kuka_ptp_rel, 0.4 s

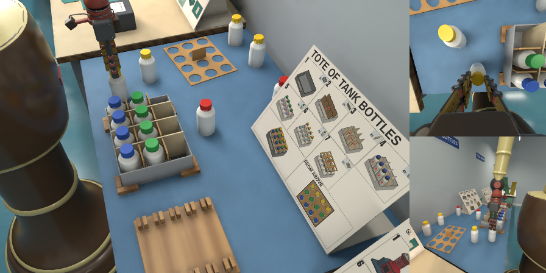R joints -9 2 68 104 -1 6 11, 348 52 123, 0 0 -100, -1 -100 0, 33. Torso joints 377. Base. Camera 322 -855 777, 22 63 -75, 94 -34 0

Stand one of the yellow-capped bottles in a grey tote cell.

PTP_REL {A1 0.03, A2 -1.52, A3 -0.94, A4 1.33, A5 0.13, A6 1.12, A7 -0.17}
GRIP(23.6)
